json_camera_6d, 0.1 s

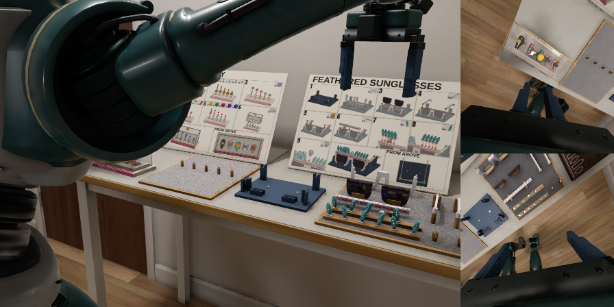R 247 -115 675, -1 96 28, 61 23 -76, 110. L -340 -152 1080, 0 96 28, 97 8 -24, 27. Base. Camera 376, 1 -96 -28
{"right": {"position": [0.247, -0.115, 0.675], "rotation": [0.794, -0.167, 0.584, 0.607, 0.229, -0.761], "gripper": 0.110}, "left": {"position": [-0.340, -0.152, 1.080], "rotation": [0.254, -0.273, 0.928, 0.967, 0.076, -0.242], "gripper": 0.027}, "base": [0.000, 0.000, 0.000]}

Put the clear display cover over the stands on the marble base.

{"done": true}
